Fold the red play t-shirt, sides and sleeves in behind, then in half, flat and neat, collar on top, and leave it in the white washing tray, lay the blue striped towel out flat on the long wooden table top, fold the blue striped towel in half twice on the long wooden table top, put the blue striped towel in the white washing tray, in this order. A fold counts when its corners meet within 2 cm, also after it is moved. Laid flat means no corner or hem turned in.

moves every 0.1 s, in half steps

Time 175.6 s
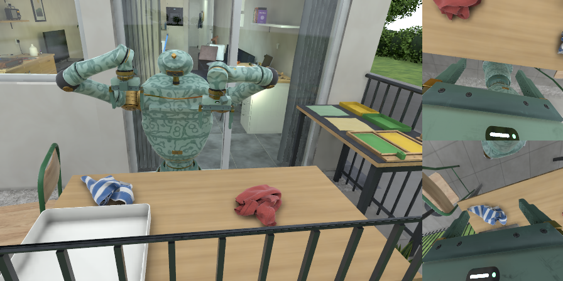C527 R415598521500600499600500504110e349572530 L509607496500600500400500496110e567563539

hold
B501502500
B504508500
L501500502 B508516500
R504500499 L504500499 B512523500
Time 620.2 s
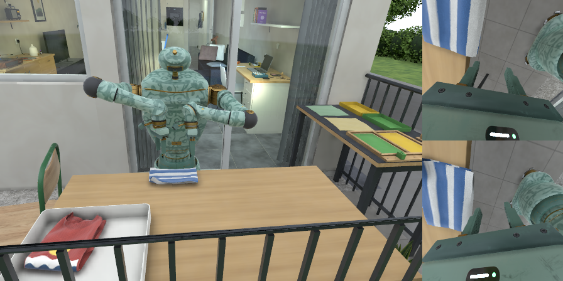C527 R445659537504599490441510580050e376579534 L483663541504597475483526595056e553617550

R496496501497466500500 L500506493486500498500
R493496500500466500500 L500506493486500498500
R493498500500466500500 L500508493486502498500
R494498499497466500500e492490509 L500508493485502496503
R494496499497466500500 L501506492485500496500
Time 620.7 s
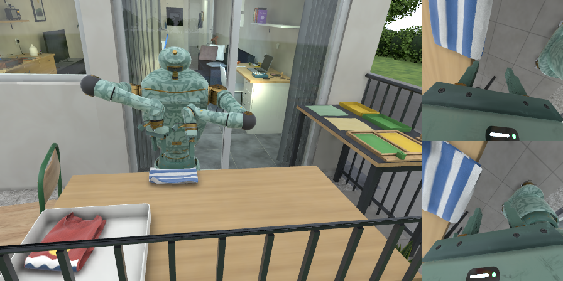C527 R443658537507599490417511555050e372578535 L483666538507592461485540590059e551619550

R493496500497466500500 L500506493486500498500
R493498500497466500500 L500508493486500498500
R494498499497466500500 L500506493486502498500
R495496496497466500500 L500506493486502498500e496516501
R495496496497466500500 L500506493486500498503
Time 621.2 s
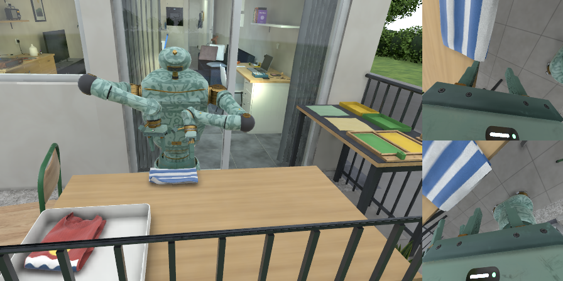C527 R442657536511599491404513525050e369577537 L483668536508586449486551585059e550622549

R494498495497466500500 L500506493487500499500
R494498495496466498500 L500506493489502498500
R495498494496468498500 L500508493488502497500
R497498492494468499500 L500508493485500496500
R496498491492466499500 L498508491483500497500
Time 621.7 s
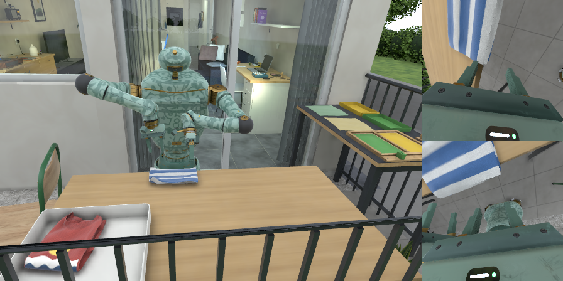C527 R440657534515598491401514494050e365577538 L483670534510579439488562578062e548624549

R497498490492466499500 L498508491484502499500
R497498490492466499500 L498508494484502499503
R497498490492466499500 L500508493483502497500
R497498490489466498500e493494508 L498508491483502497500
R499498488489470498500 L500508493486500498500
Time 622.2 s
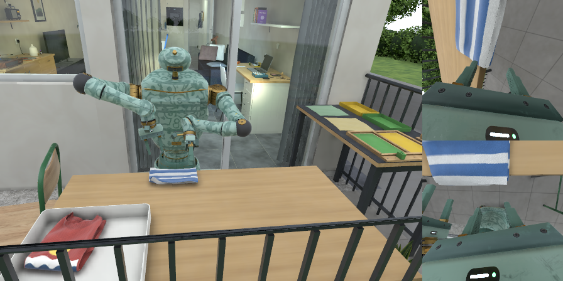C527 R440657531520597488409514462050e362577540 L482672531510568428490573568065e546629550

R500500493493480500500 L500504497492500499500
L499500498
R501498502
hold
hold
hold
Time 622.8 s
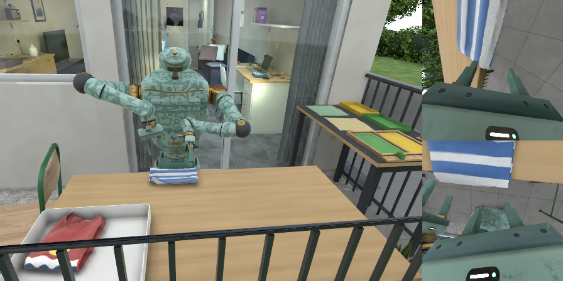C527 R440657530520597487411513456050e362577540 L482673531510567426491575566065e546630550

R499500496494486499500 L500504497494500499500
R500500490488472501504 L500506493489500498503
R501500487486468501500 L498508494486502498500
R501500487486466501504 L498506494486502498500
R501502487484466502500 L500506493489502498500
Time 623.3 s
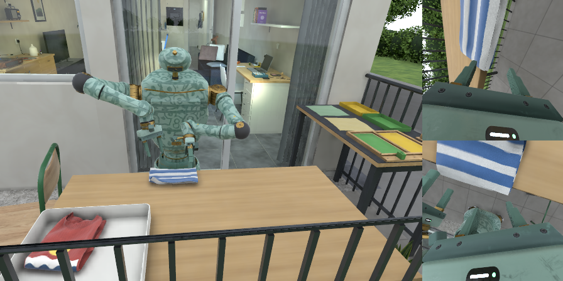C527 R440657528523596483423507437058e361577541 L482674529510559420492580559068e545633550

R499502486484468502505 L500504493490502500500
R501504487484468502500 L500504493492500499500
R499506486482466503506e500494503 L500504493493500498503
R499508486484468505500 L500502493494500499500
R501510487482468506506 L500500493
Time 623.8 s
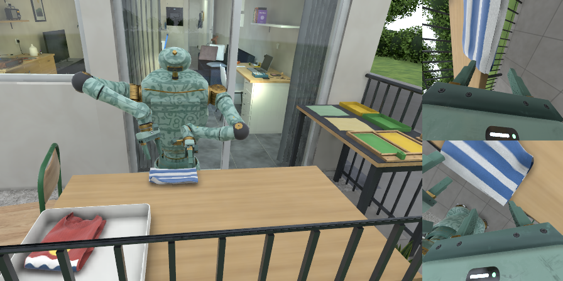C527 R440659524527593476446494416069e360576541 L482676527511553416493585553071e544634550

R501512487482468506500 L501500494
R499512488482468506506 L500500493
R499512488482468506500e498510497 L500500493
R502514489482468509506e497516492 L500498493
R501514487482470509500e500514493 L501500492
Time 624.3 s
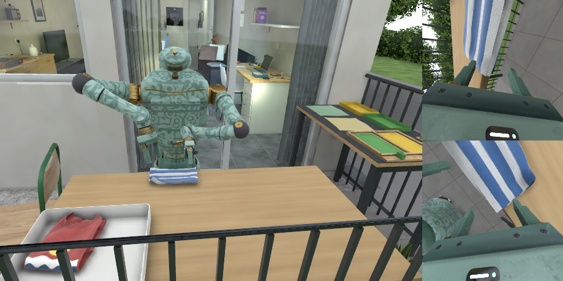C527 R440662520530590469474476406087e361578540 L482676525511553416493585553071e544631550

R500514490482470509505e504508495 L501500492
R500516490483470510500e502512493 L501498492
R500516490483470510504e500520493 L501498492e503502498
R500514490484476509500e500520493 L502500489e503488500
R500512493488484507503e498520494 L500498490e500482500
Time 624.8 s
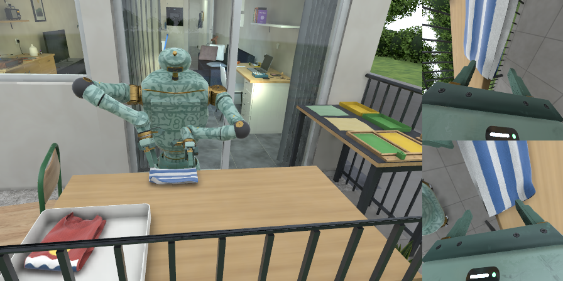C527 R440666517531588464500462408096e361582538 L482676522511553416493585553071e545630549

R499514496489486505500e498522494 L500498493
R499518496492488506500e500524493 L501500492
R501514494494492505500e498516494 L501500492
R501510494496498501500e502510496 L501498492
R500510497497500500500 L500498493
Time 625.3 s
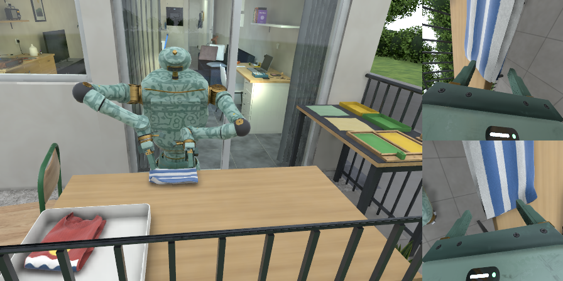C527 R440670515531586460512454412099e361587537 L483676519511553416493585553071e545627549

R500512500497500500500 L500500493
R500510500 L501500494
R500508500 L501498494
R500506500 L500498497
R498504501 L500500497
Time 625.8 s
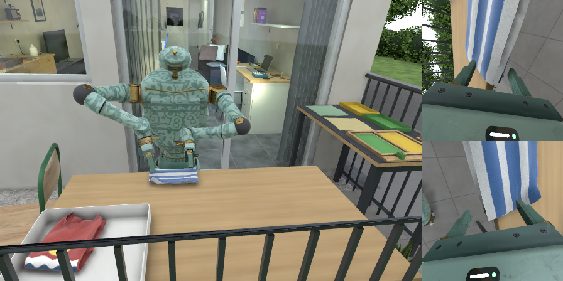C527 R440673515531585458511453412099e362589536 L483676517511553416493585553071e545626549

hold
hold
hold
R501502502 L501502502
R501506502e496516498 L501506502
R500510500e489524498 L498510501
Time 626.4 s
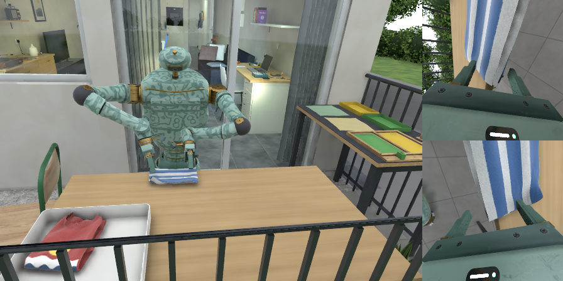C527 R440674515531585458511453412099e361591536 L483677517511553416493585553071e545626549

R500512500e492524499 L498512501
R498510501 L500510500
R500510503 L501510502
R501508502 L500510503
R501506502 L498506501
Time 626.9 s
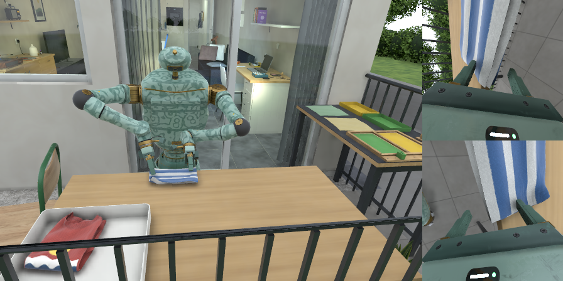C527 R440677515531585458511453412099e361595535 L483680517511553416493585553071e544628549

R500502503 L500502503
R499500506
R499498508 L499500506
R499498513 L499500508
R498498514 L498498511
